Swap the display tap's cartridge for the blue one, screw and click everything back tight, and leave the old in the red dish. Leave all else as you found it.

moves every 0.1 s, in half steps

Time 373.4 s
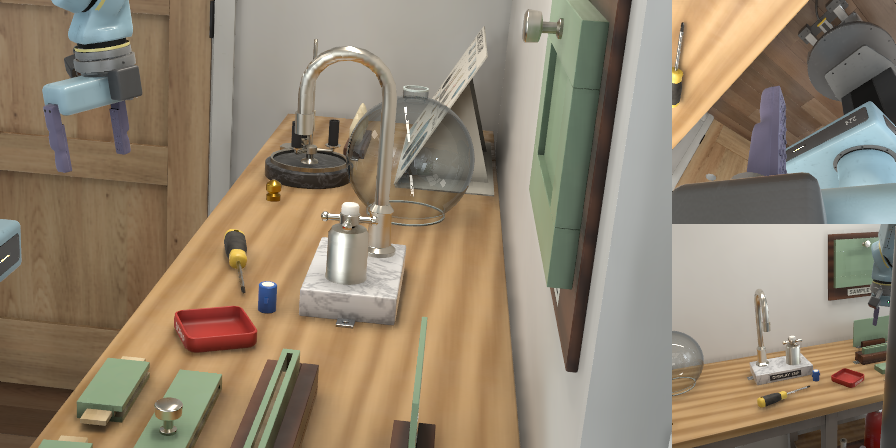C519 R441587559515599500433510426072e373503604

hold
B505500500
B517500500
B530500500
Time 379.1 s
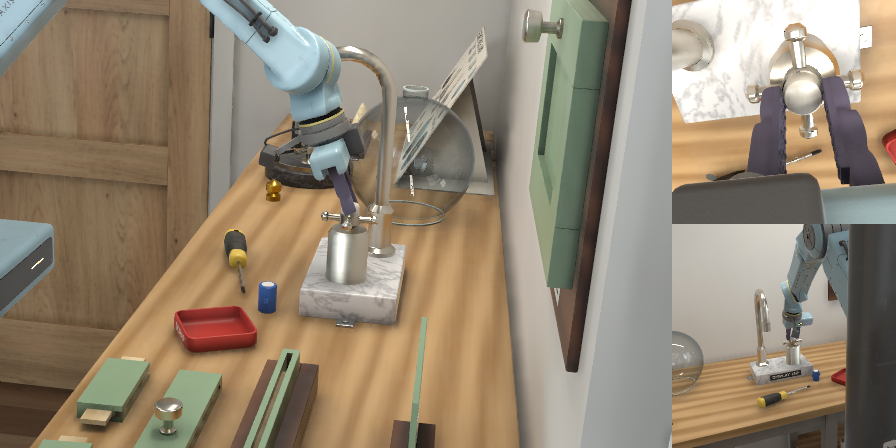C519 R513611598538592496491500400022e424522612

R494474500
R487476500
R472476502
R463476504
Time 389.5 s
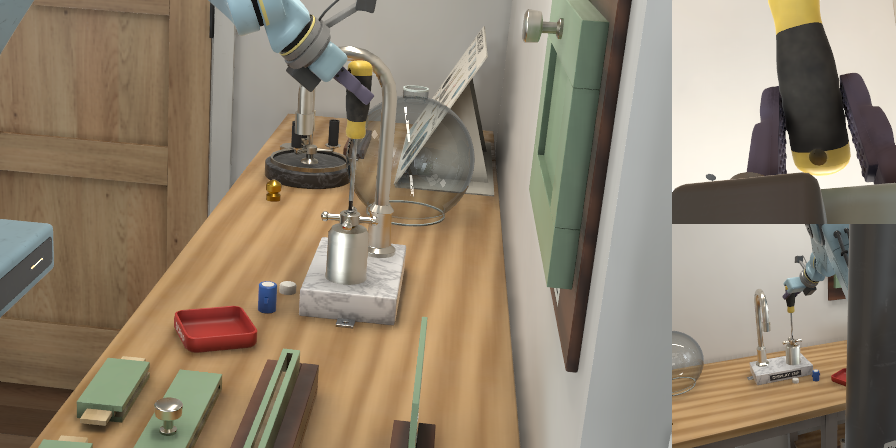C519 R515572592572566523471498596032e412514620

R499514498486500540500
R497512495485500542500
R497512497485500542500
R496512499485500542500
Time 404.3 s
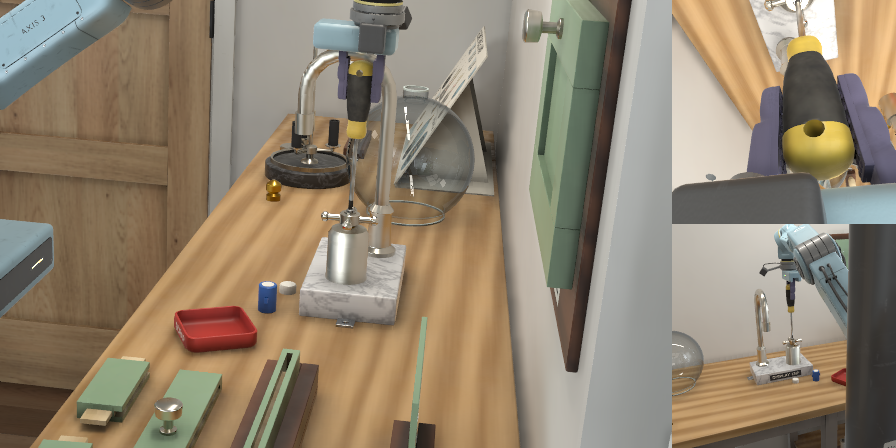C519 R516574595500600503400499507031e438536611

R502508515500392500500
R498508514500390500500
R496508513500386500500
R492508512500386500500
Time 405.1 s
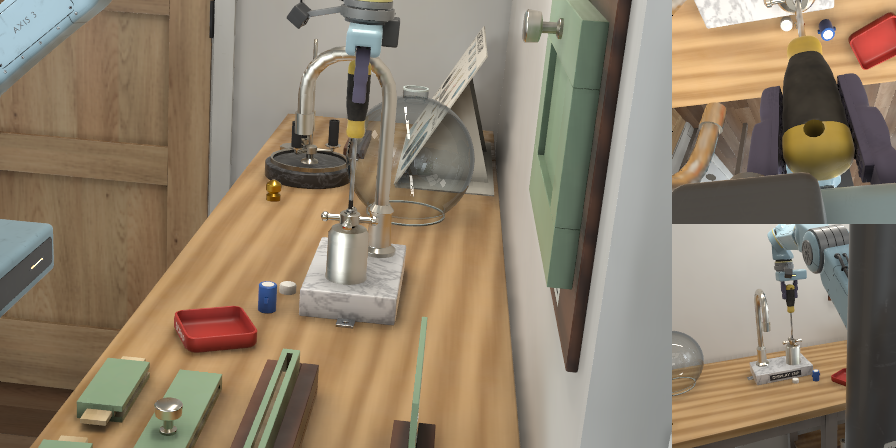C519 R512574599498600499504500400031e433531608

R486510498500386500500
R487510494500384500500
R488510492500384500500
R489510488500386500500
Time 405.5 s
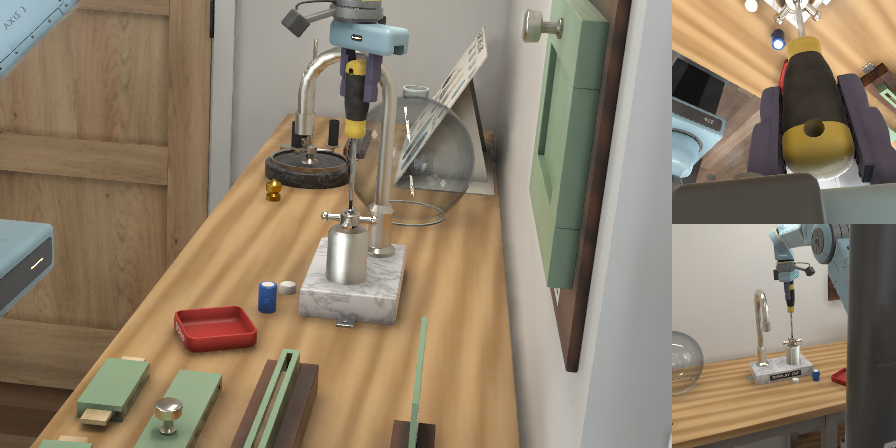C519 R509574598499600497578499437031e429526604

R491510487500388500500
R496510486500390500500
R498510485500394500500
R501510484500394500500
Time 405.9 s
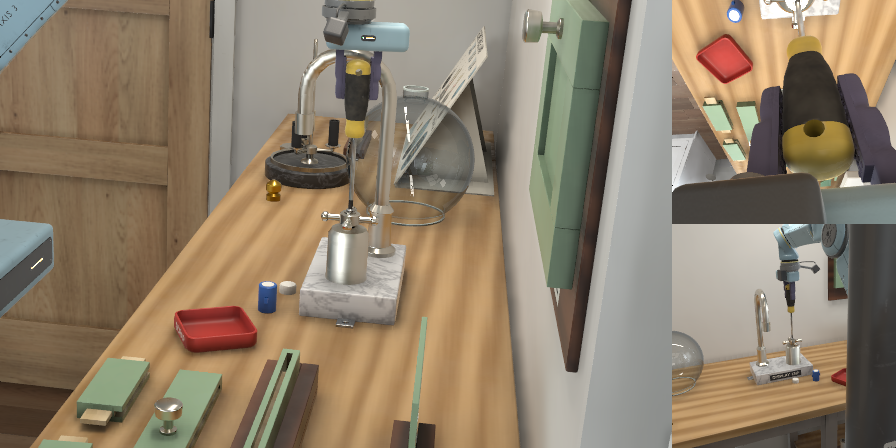C519 R508574595502600497599499514031e426524599

R505510485500396500500
R506510487499412502500
R504510493499452502500
hold
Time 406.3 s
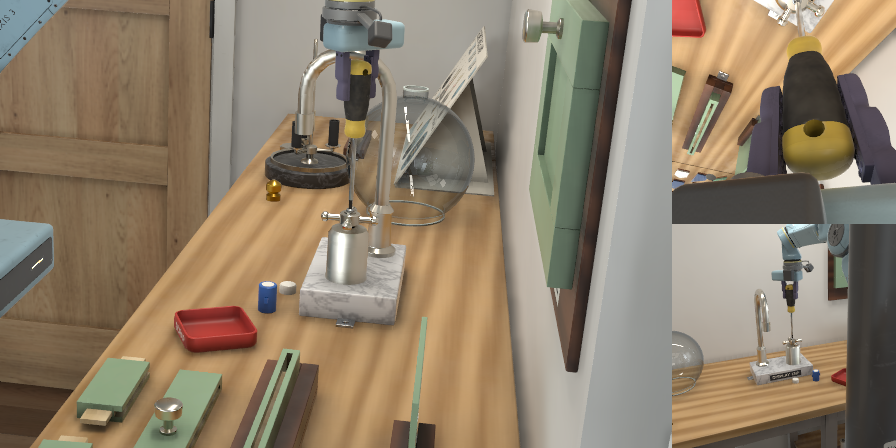C519 R508574593503600498581499559031e425524595

hold
R502498499
R502488501501506502500
R498488506500542500500
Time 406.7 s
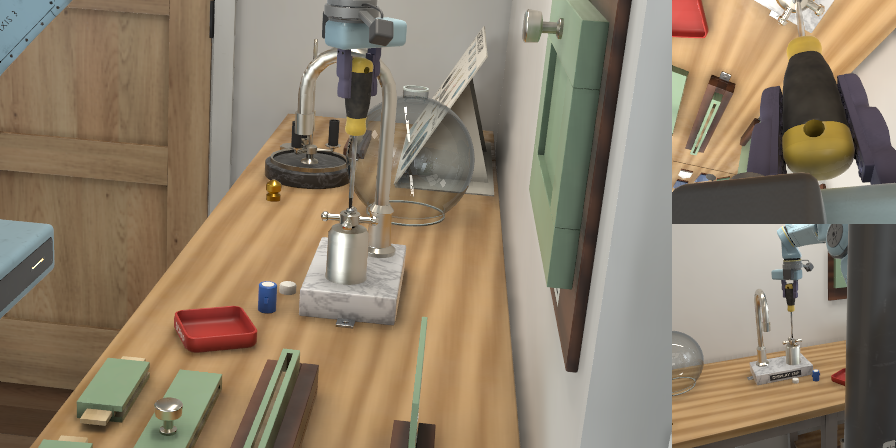C519 R509572593502600498584499554031e426525595

R497492511500580500500
R498498514500598500500
R500500513498602499500
R502498513498604499500
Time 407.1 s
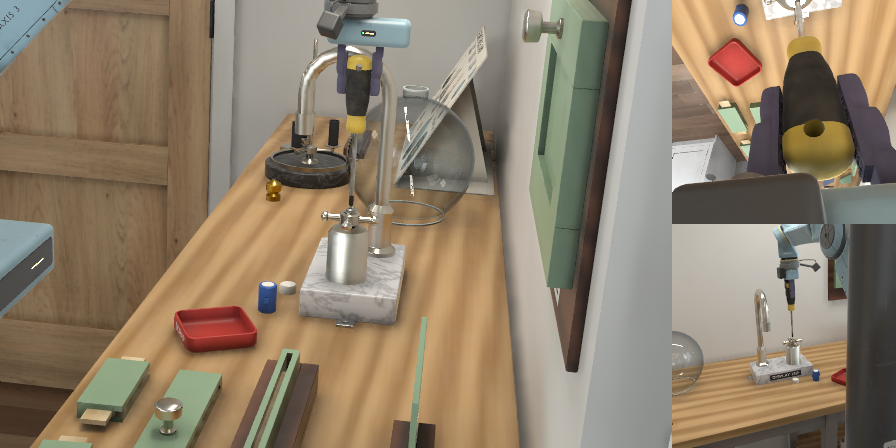C519 R508572596501600497599499483031e426525600

R506498514500606500500
R509500513500608500500
R511500512500610500500
R514500508499612502500
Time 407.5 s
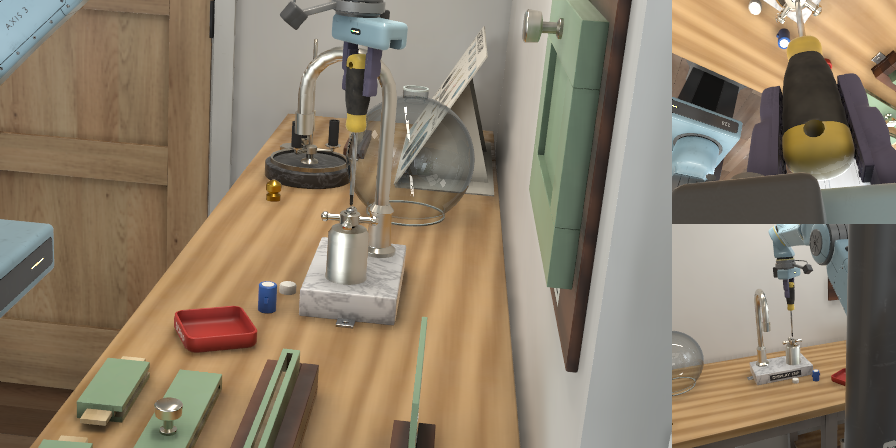C519 R510571599498600498554499416031e429527605

R515500505499612502500
R516502501500612500500
R517500499500612500500
R516500494500610500500
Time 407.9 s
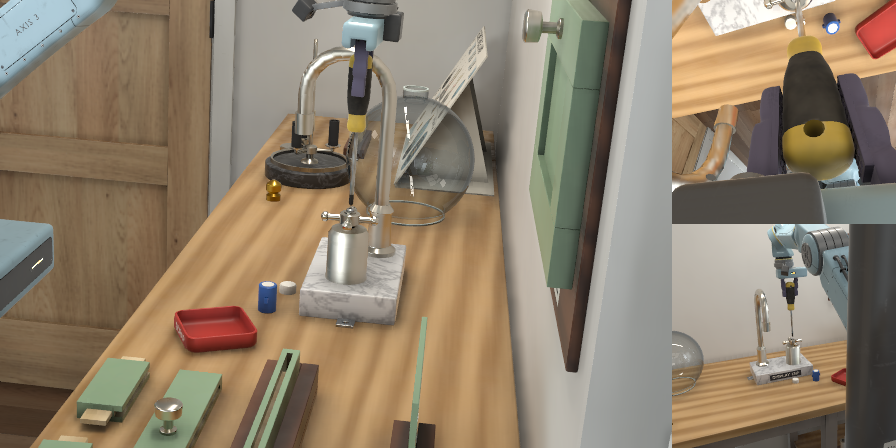C519 R514572599497600500472499404031e434532608

R515500492499612502500
R509498490499612502500
R508502486500610500500
R507500485500608500500
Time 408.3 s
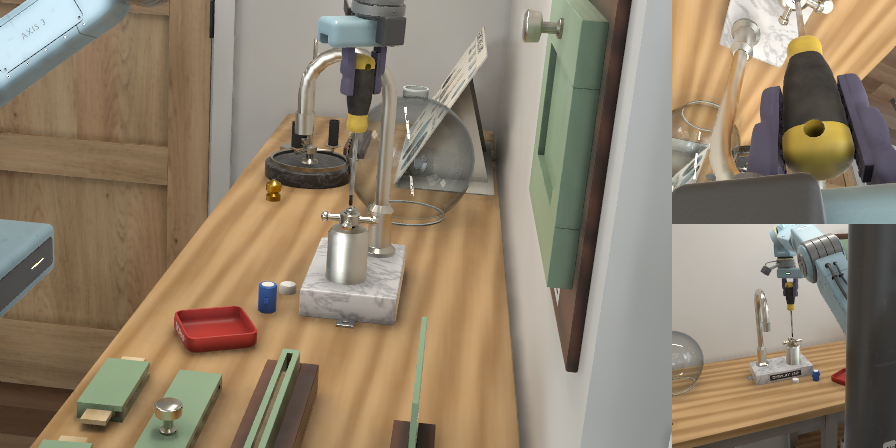C519 R516572596498600502410499457031e438536609

R505500485500606500500
R500500485500606500500
R496500486500606500500
R494498486499606502500e494498519
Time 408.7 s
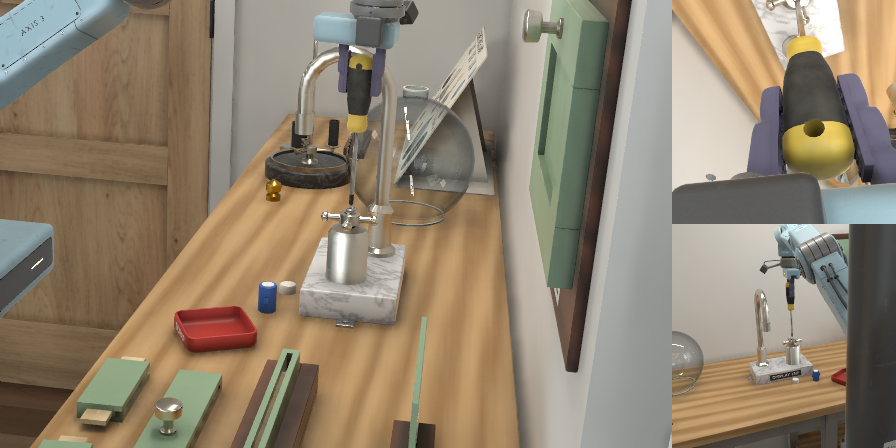C519 R516571594500600503404500527031e438536610

R491502487499606502500e496496526
R490506491500596500500
R493512494500558500500
R498516499500508500500
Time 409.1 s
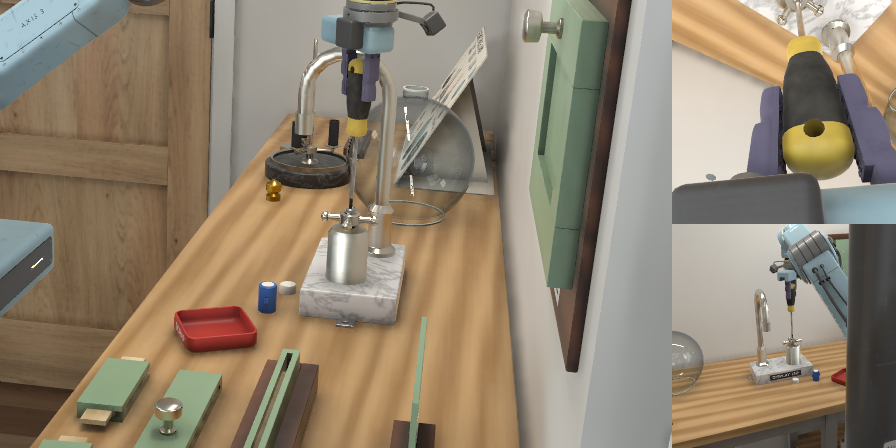C519 R515573592502600502440499580031e437535615

R505514504500452500500
R510508509500410500500
R511508512500394500500
R508508515500390500500
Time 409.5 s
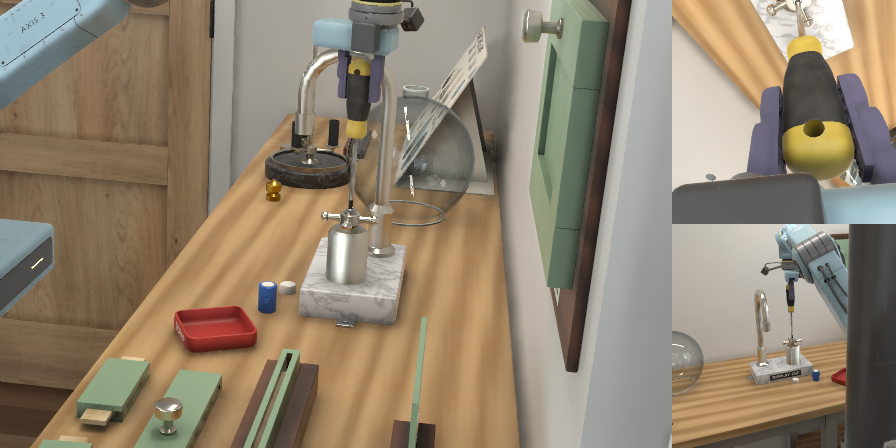C519 R516573594501600503404500527031e438536612

R504508516500390500500
R502508515500390500500
R498508514500390500500
R496508513499388502500
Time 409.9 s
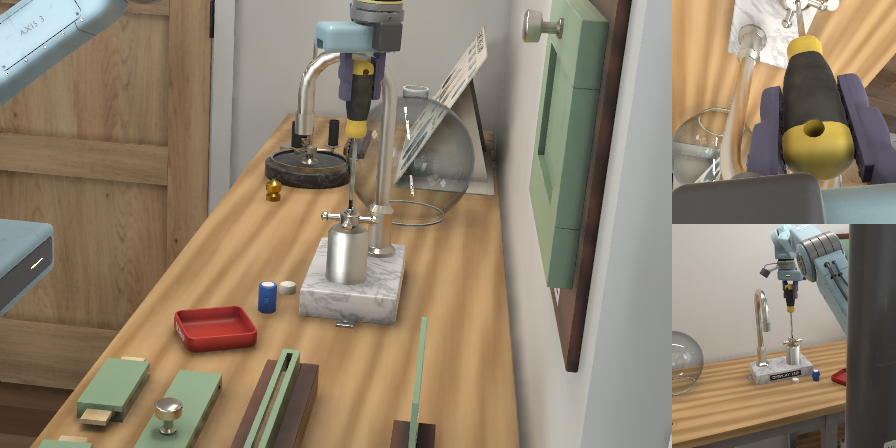C519 R516573597499600502414500448031e437535610

R492508512499386502500
R489508509500384500500
R486510506500386500500
R486510504499384502500
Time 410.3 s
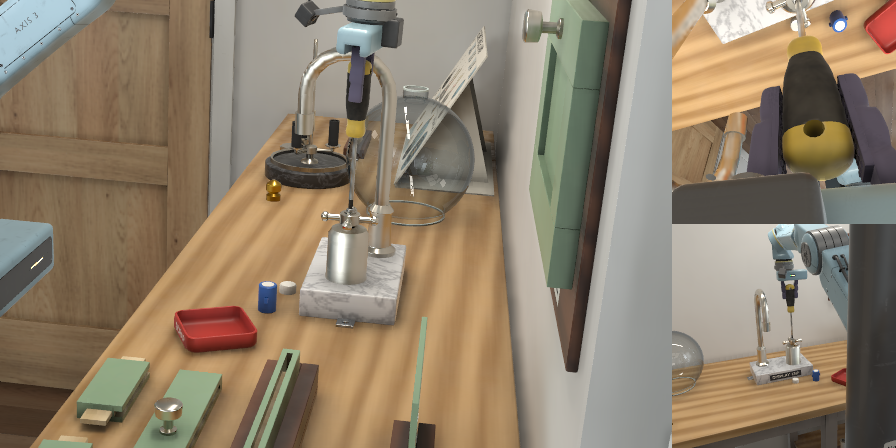C519 R513573599498600500483500401031e434532608

R485510500499386502500
R484510497500384500500
R485510493500384500500
R488510490500384500500
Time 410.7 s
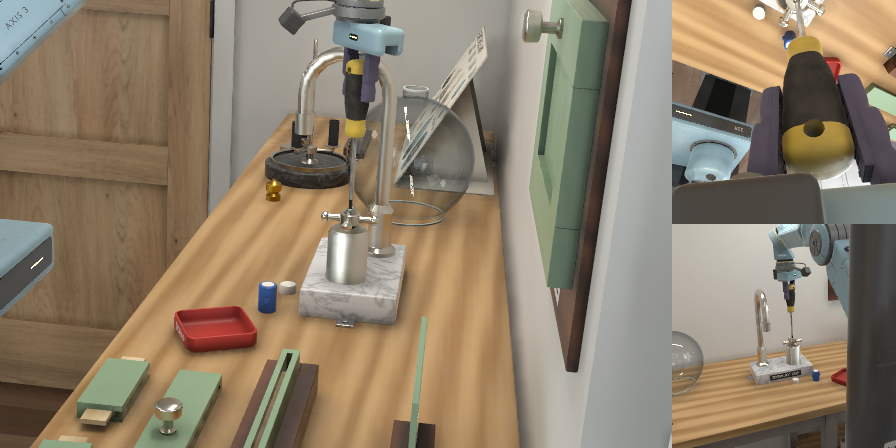C519 R510573599499600498555499417031e430527605

R491510489500388500500
R491510487500388500500
R496510486500390500500
R498510485500394500500
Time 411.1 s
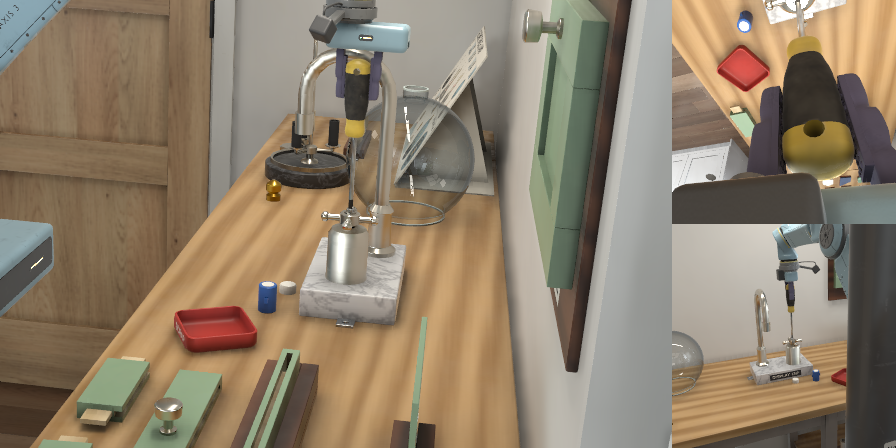C519 R508573596501600497600499494031e426524600

R503510484500394500500
R505510485500396500500
R506510487500412500500
R504510493500452500500
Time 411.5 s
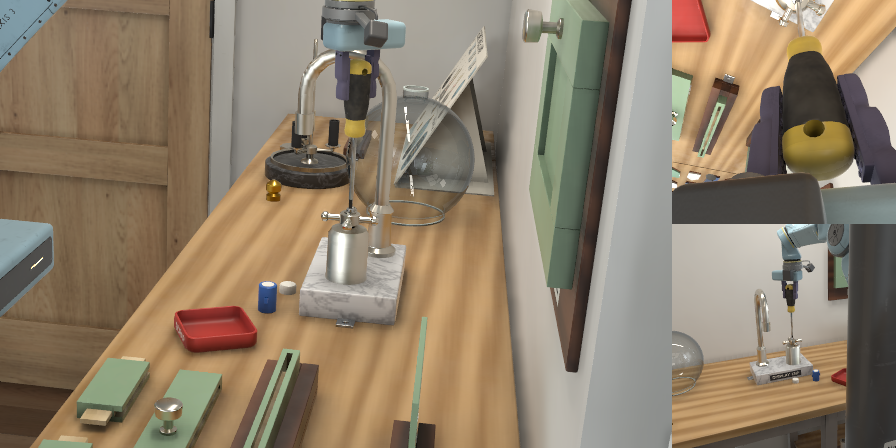C519 R508573593503600498582499557031e425524595

hold
hold
R502498499
R502488501499504502500
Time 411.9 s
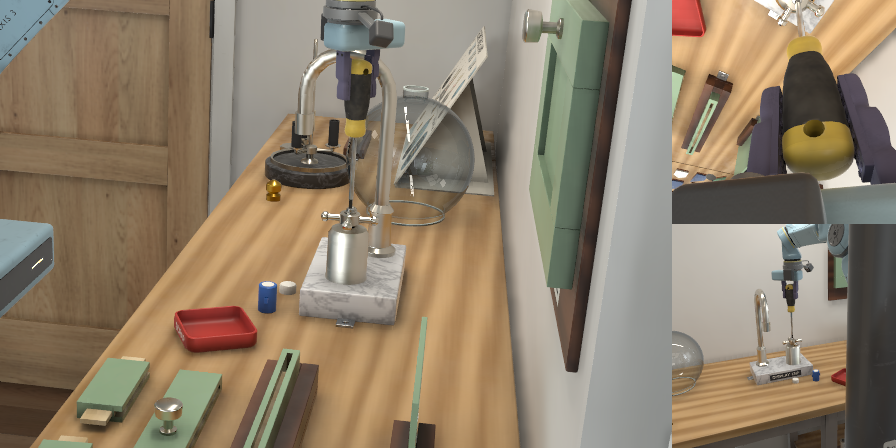C519 R509573593502600498581499559031e426525595

R498486506500542500500
R497492511500582500500
R498498514500598500500
R500500515500602500500
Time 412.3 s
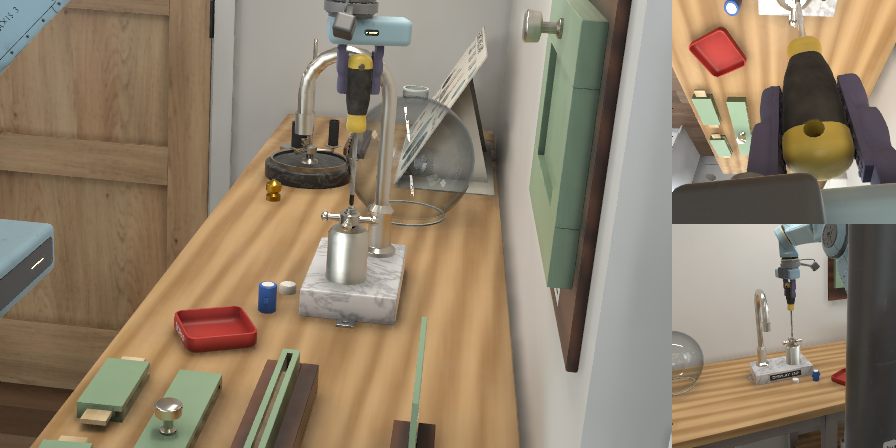C519 R508572595501600498600499502031e426524599

R502498515500602500500
R506498514498604499500
R511500514498608501500
R512500510499610502500
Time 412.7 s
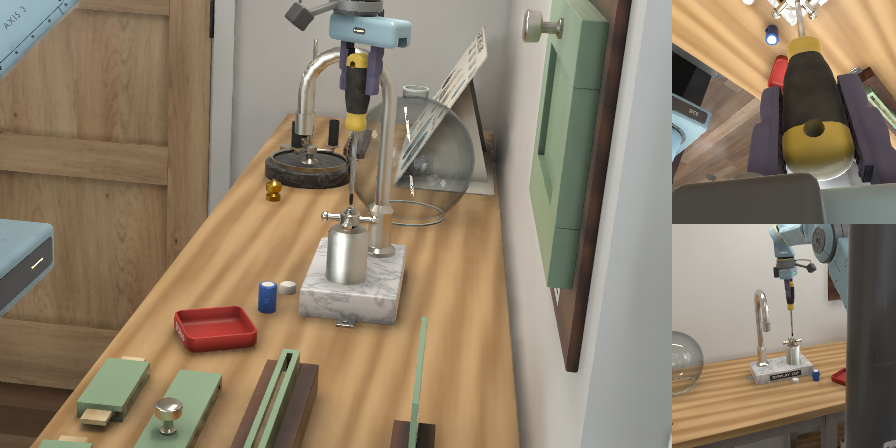C519 R510571599498600497571499429031e428526604

R515502507500612500500
R515500505500612500500
R516500503500612500500
R517500499500612500500
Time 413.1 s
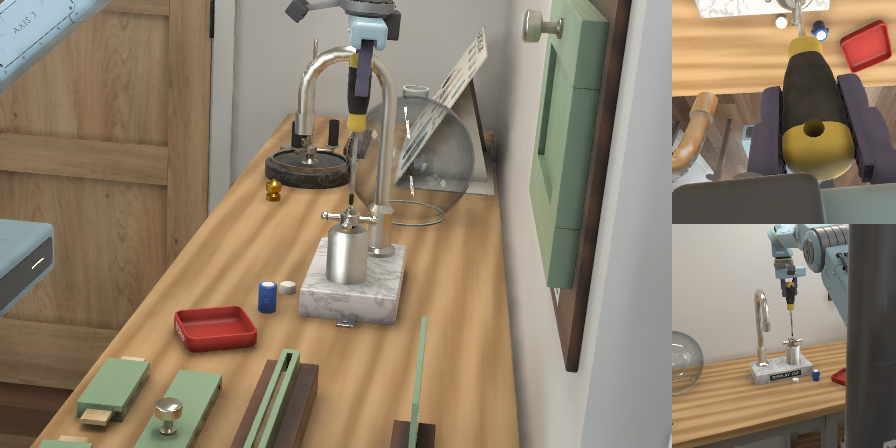C519 R513571599497600499493499400031e433531607

R516500494500612500500
R513500491499612502500
R512500489499610502500
R510500486500608500500
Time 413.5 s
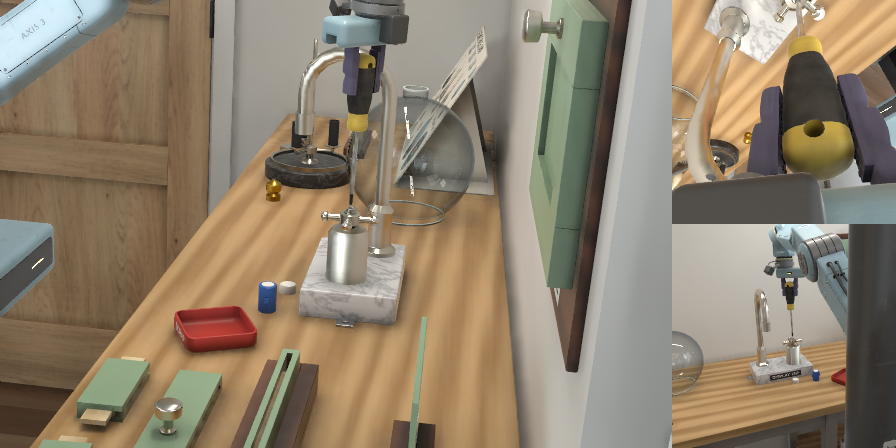C519 R516571597498600501421499439031e438536609

R507500485500608500500
R502500486500608500500
R500500485500606500500
R496500484500606500500
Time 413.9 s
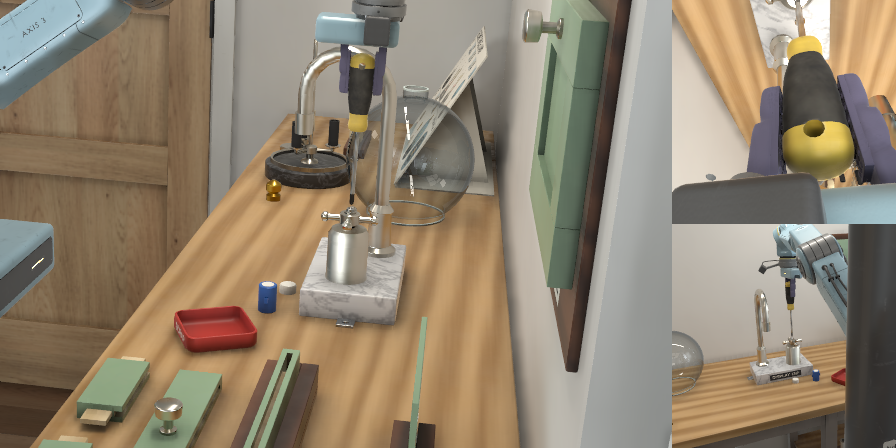C519 R517571594500600503401500516031e438537610

R492500485499606502500
R491502489499604502500e495494524
R491504489500596500500e494494525
R493512494500558500500
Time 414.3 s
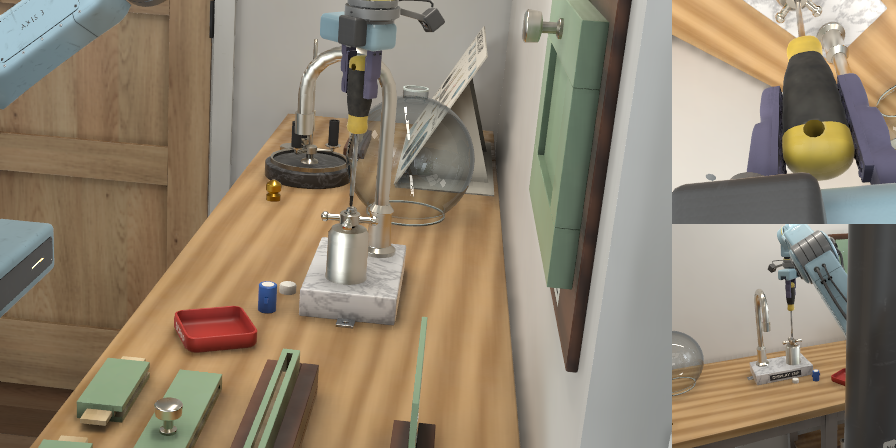C519 R515572592502600502438499578031e437535614

R498518499500512500500
R505514506500458500500
R510508509500414500500
R511508512502394501500
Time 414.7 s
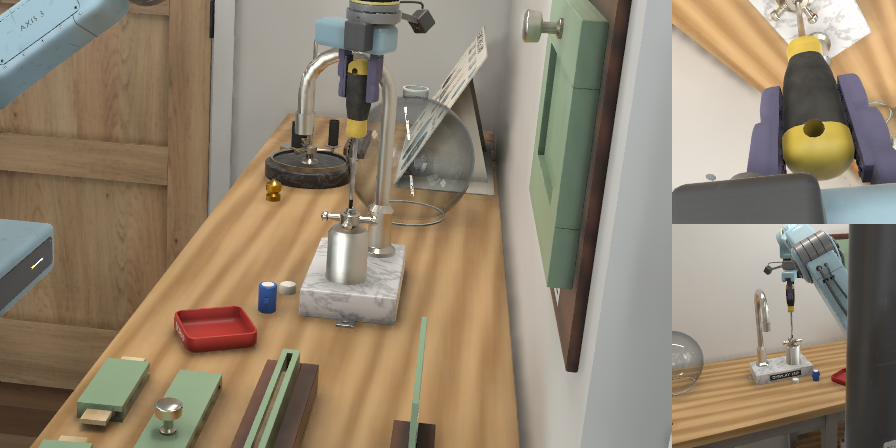C519 R516573593501600503413500548031e437535613

R509508513502392501500
R506508516500390500500
R502508515500390500500
R498508514500390500500
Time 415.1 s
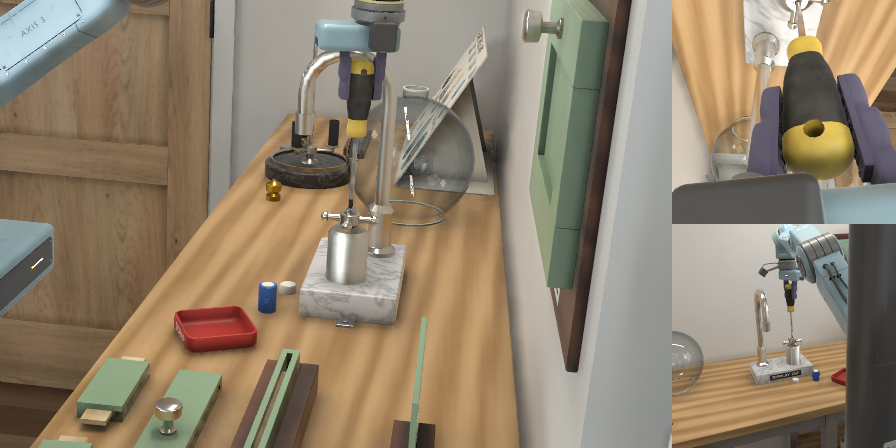C519 R516573596499600502402500479031e438536610

R496508513500390500500
R492508512500390500500
R490508512500388500500
R487510509499386502500
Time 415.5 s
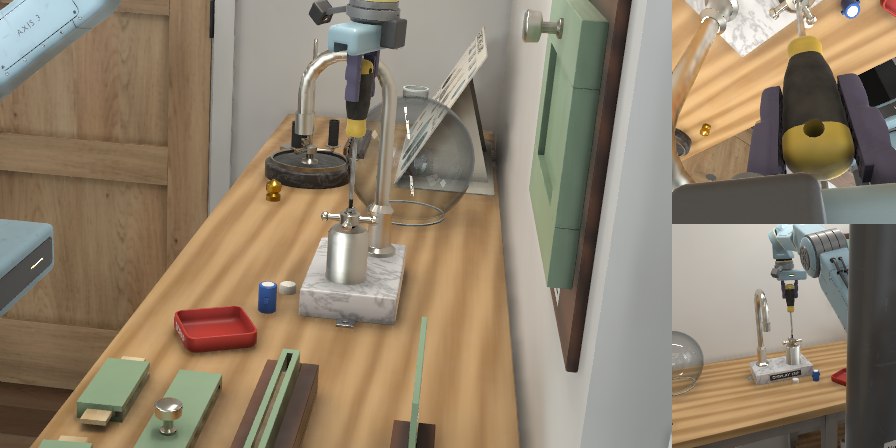C519 R514573599498600500459500409031e435533609

R486510504499386502500
R485510502500384500500
R484510497500386500500
R485510493499386502500
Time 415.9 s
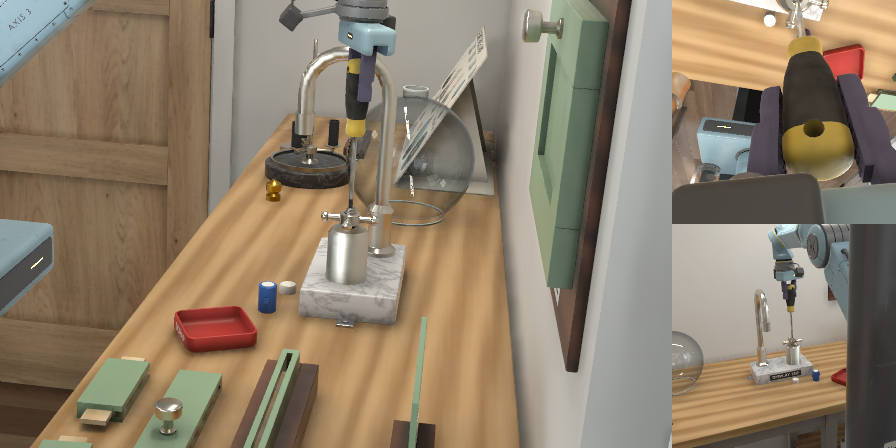C519 R511573599498600498542499409031e431528606

R488510492499384502500
R489510488500386500500
R491510487500390500500
R494510484500390500500
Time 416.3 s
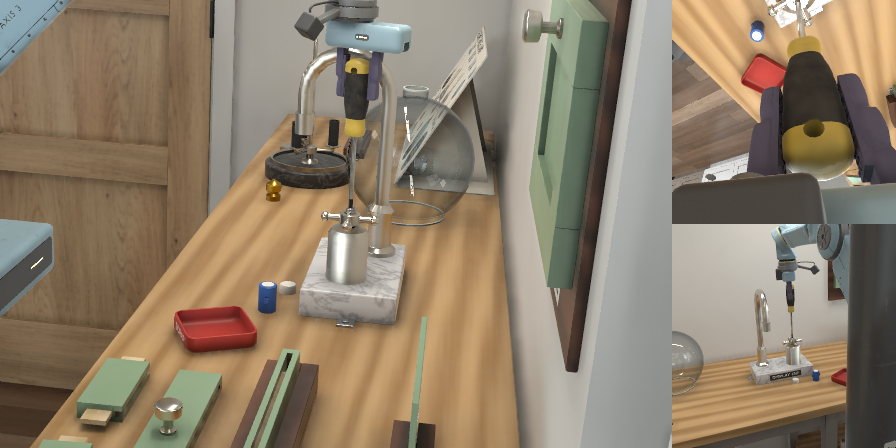C519 R508573597500600497595499470031e427525602

R498510485500394500500
R501510484500394500500
R505510485500394500500
R507510485500404500500
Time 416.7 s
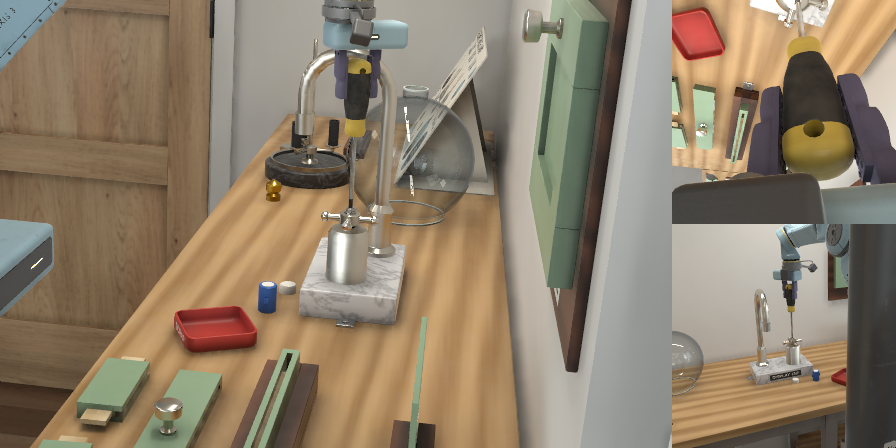C519 R508573594502600498589499546031e425524596

R505510491500442500500
hold
R502510501499496502500
hold
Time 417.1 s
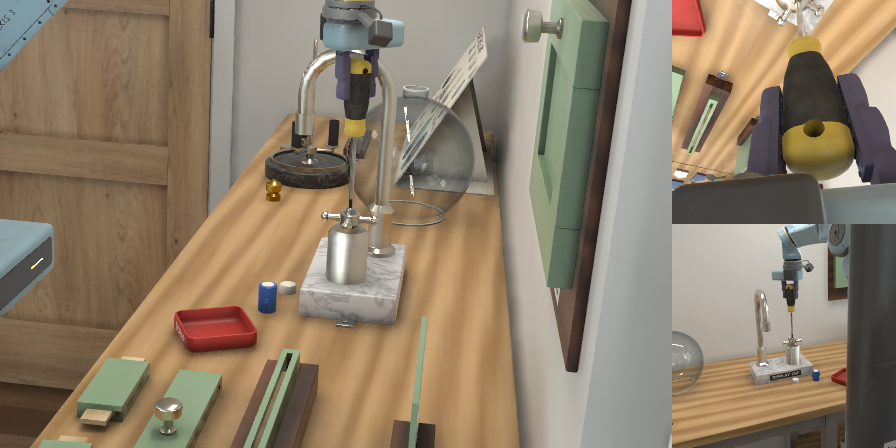C519 R508573593503600498581499559031e425525595

hold
R502498499
R502488501500506500500
R498486506500542500500
